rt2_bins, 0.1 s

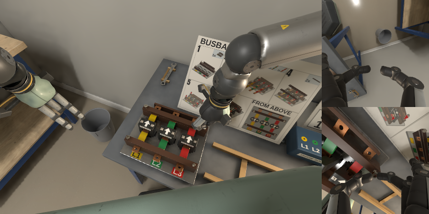R 361 -213 78, 0 1 -100, 29 -96 -1, 7, tips 0 -14 129, 23 83 143, 0 10 131, -23 83 143. L 477 279 174, 33 4 -94, 72 63 28, 19, tips 0 20 129, 23 -103 129, 0 -18 130, -23 -103 129. Base. Head -9 56. Camera 124 -11 593, 55 -9 -83, -16 -99 0

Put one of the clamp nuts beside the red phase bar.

0 128 127 127 128 128 128 255 128 128 128 128 128 127 128 128 128 128 128 127 128 128 128 128 128 128 215 128 128 128 128 128 128 128 128 128 128 128 128 128 128 128 128 128
